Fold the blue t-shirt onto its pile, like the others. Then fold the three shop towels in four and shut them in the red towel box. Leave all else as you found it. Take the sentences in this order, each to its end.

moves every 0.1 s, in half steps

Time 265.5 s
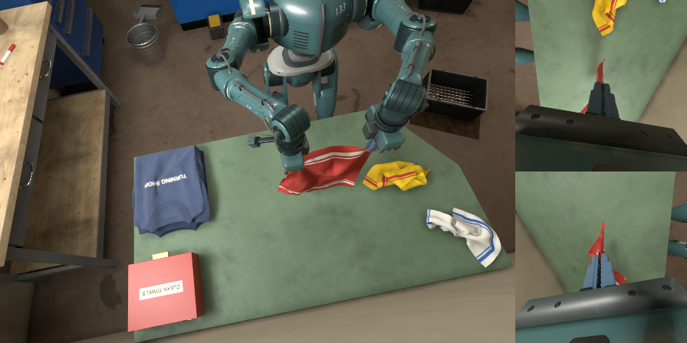C568 R508673321500600500483500599003e465642379 L566674331500600500517500402003e594640398

R495526470490500498500 L515526474490500498500
R491544458482500496500 L521546464484500498500e536516497
R489556454478500496500 L525558461478500496500e552518499
R491564468478500496500e460526503 L517562474478500496500
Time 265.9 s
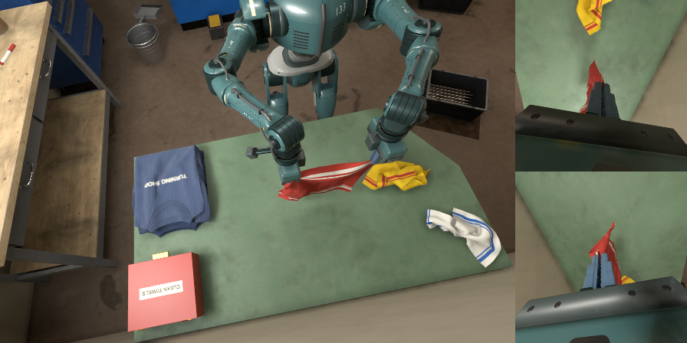C568 R506682313502599488483512598003e462646378 L570683324502599488517488402003e601643397

R494564486482500496500 L510564490482500496500
R492564510490500498500 L504566512490500498500
R493566528 L499568530
R491564538498500500500 L497564538
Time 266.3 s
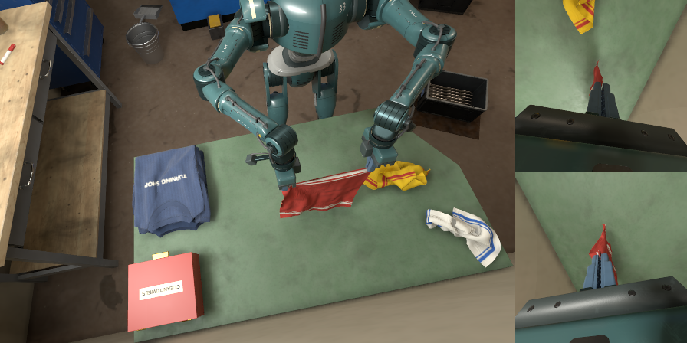C568 R505697314504598480483520596003e452653380 L571698326504598480517479404003e612649398

R489560542 L495560542500500500500
R489556546 L495556548
R489552548e462516517 L495554550e534514511
R489550552e462512519 L493552552e530512511
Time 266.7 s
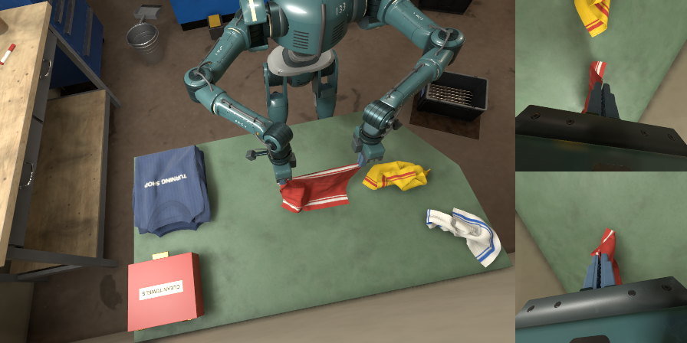C568 R503710324504598479483521596003e443658383 L569711336503598479517479404003e621654400

R487550556 L493548556e526512509
R487550558 L493548558
R487548558 L493548558
R487548558 L493548558
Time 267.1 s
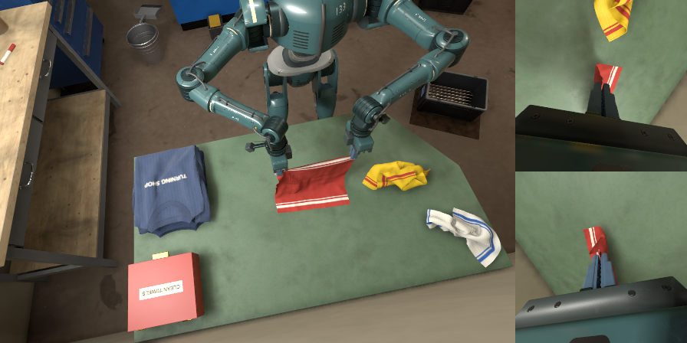C568 R501719335504598479483521596003e435662388 L567720347503598479517479404003e626657402

R487548558 L493548558
R485548556 L491550558
R485550554 L493550556e508514504
R487552554502500502500e480512516 L493550554
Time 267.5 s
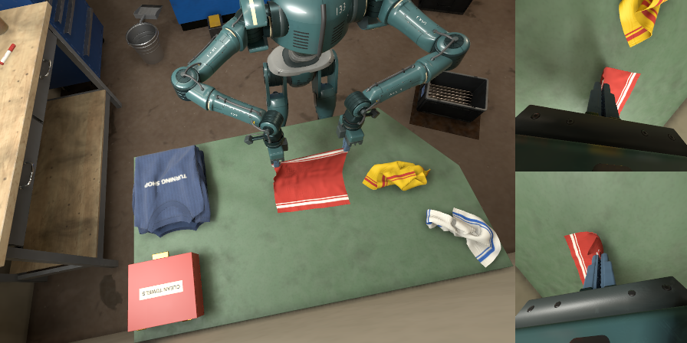C568 R499730348504598479483521596003e429667392 L565731360503598480517479404003e629661403

R487550554 L493550554502500498500
R487550554502500502500 L493550554
R487552556 L493552554504500500500
R487550554502502502500 L493550554
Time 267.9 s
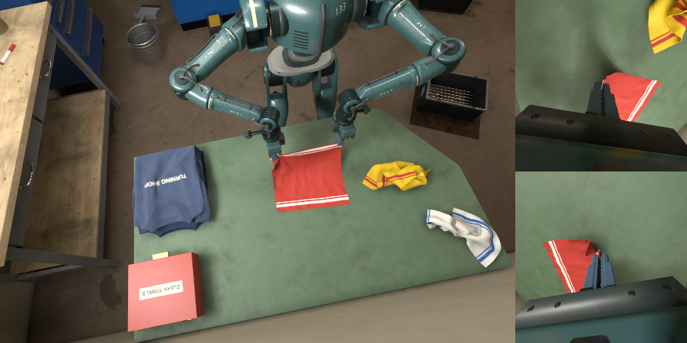C568 R497743362504598481483520596003e426670396 L562744374502598481516481403003e630666403

R487550556504502502500 L493550554
R485550556 L493548554502498498500
R485550556502500502500 L493548556
R485548558504500502500 L491546558504500500500
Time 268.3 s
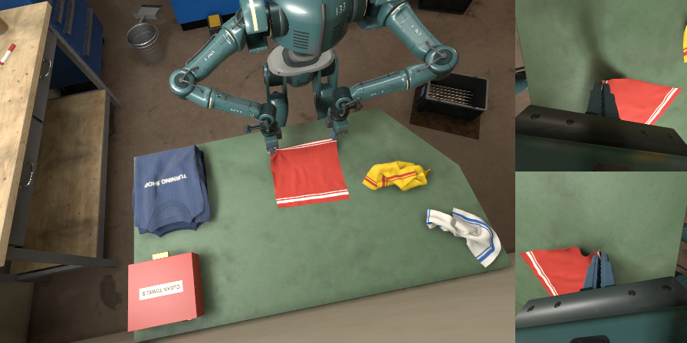C568 R495754375504598483483518597003e423675399 L560754386502598483517482403003e629674404

R485544558506500502500 L493544556506500500500
R487534546 L495534544
R491524530502500504500 L497524532504500498500
R494512514e502500496 L500512514
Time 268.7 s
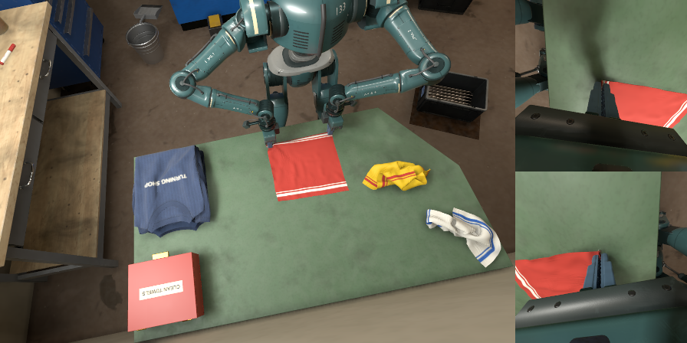C568 R493761385503599486483515597003e422679402 L558762397502599486517486402003e628680404

R496504502502500502500 L502504504
hold
R496500496
hold
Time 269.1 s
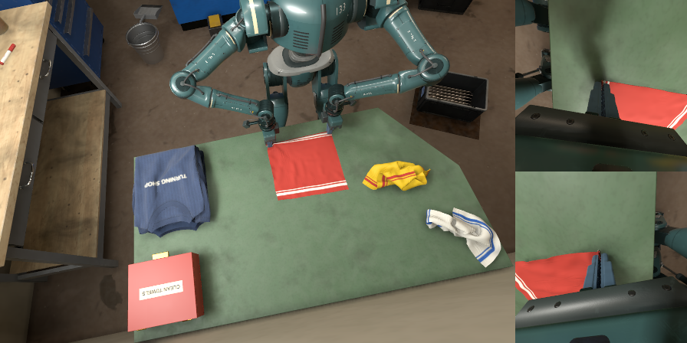C568 R493761386503599487483514598003e422678401 L558762398502599486517486402003e627681404

R498500498500500502504 L504500496500500498505
R496500500 L504500498
R498500502500500502512 L502500502500500498511
R498500506502500502500 L498500506502500500500
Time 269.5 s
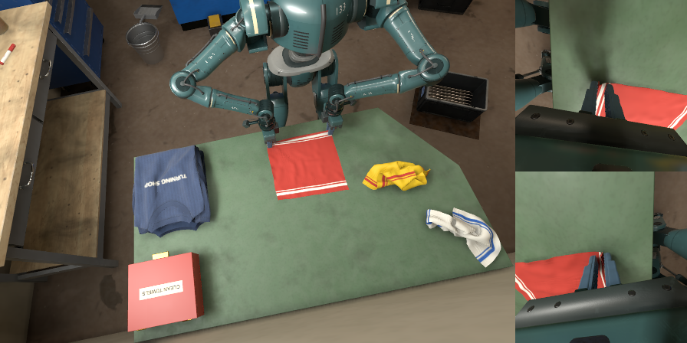C568 R492761387502599487483513598016e422678402 L559762398502599487517487402016e627681404

R498500508504500500514 L498500508504500500513
R498500508504500500500 L498498508504500500500
R498500508504500502513 L498498508504500500513
R500500506 L498498506504500502500
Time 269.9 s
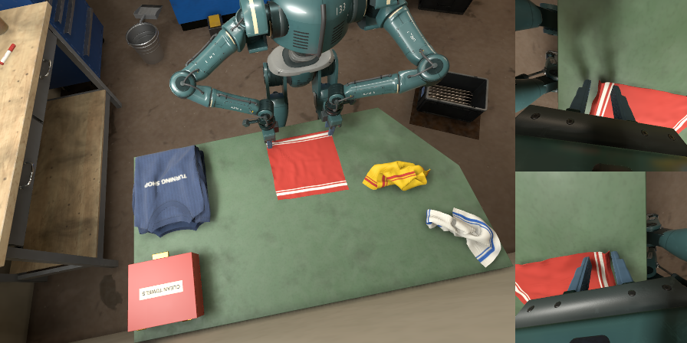C568 R492761389502600490483510598038e422678402 L558762400502599490517490402038e627681404

R500496502504500500505 L498496504504500502505
R500478502508500502500 L500478502508500502500e504480498
R500458500510500502500 L500460500510500502500
R500446498512500502500 L502448498512500502500
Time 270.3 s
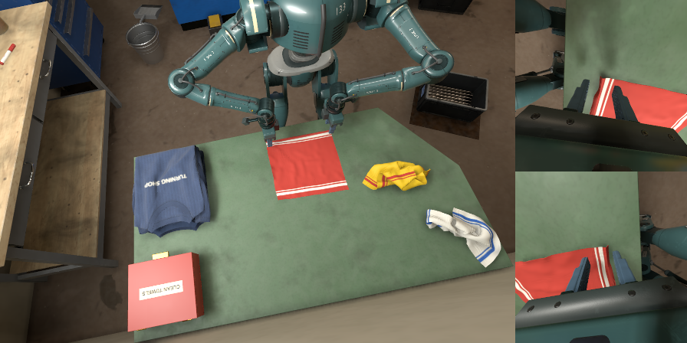C568 R492755389501600496482504598040e421676401 L558756401500600496517496402041e628677404

R500444494510502502500 L502444496510500500500
R504452484506502502500 L504452486506500500500
R505462474 L505462474
R507468462 L507468462
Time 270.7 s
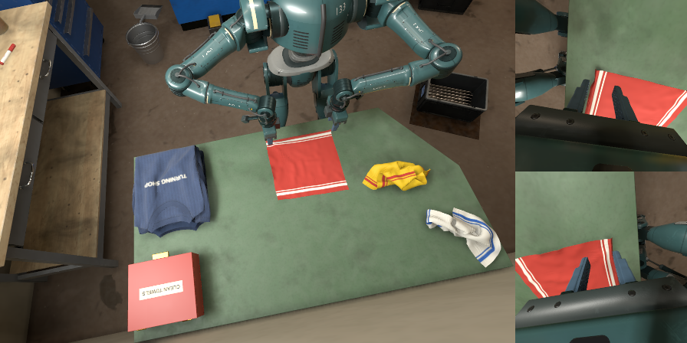C568 R492745385500600500483500599040e421672401 L559746396500600500517500402041e631671404

R509470452 L509470452
R511474440 L509474440
R512478430e521486476 L510478432
R514482422e529486471 L512482422e494484494
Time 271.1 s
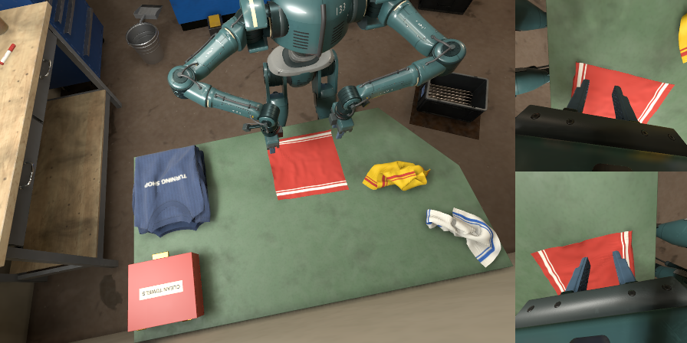C568 R495740371500600500483500599040e425669396 L561740382500600500517500402041e631668404

R514488418e531492471 L514488418e490488492
R512494430e527496475 L512494430
R509498452 L509496450
R503498476 L503498474
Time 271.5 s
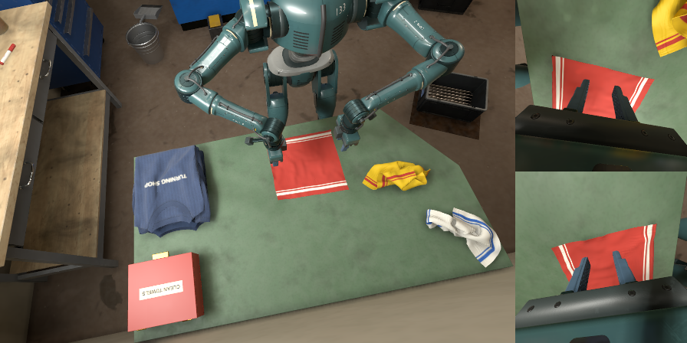C568 R497738357500600500483500599040e432668391 L564739369500600500517500402041e628666403

hold
hold
R500500500
R500504500 L500502500
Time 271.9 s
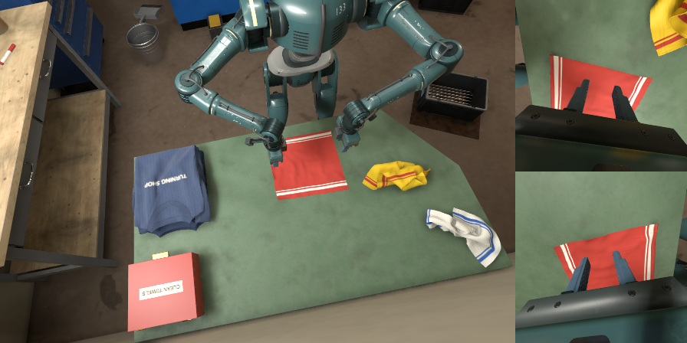C568 R497738357500600500483500599040e432668390 L564739368500600500517500402041e628667403

R500514502 L500512500
R498526504 L498526500
R498542508 L496540498
R498554510 L494550498500502500500
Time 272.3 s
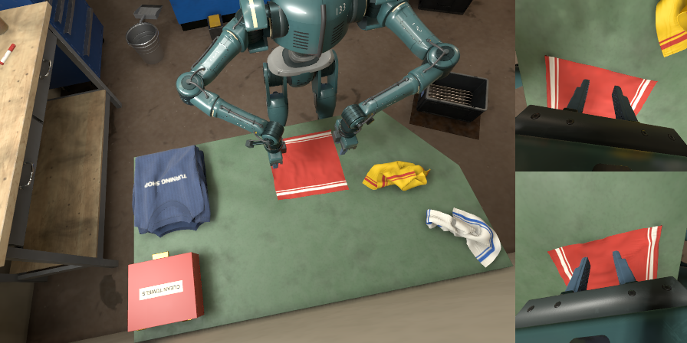C568 R497745358500600500483500599040e432670390 L563746368500600500517500401041e627670402

R500554510500502500500 L494552498
R500550508 L496548498500502500500
R500544506 L498542498e490518498
R500538502 L498536498e494514500
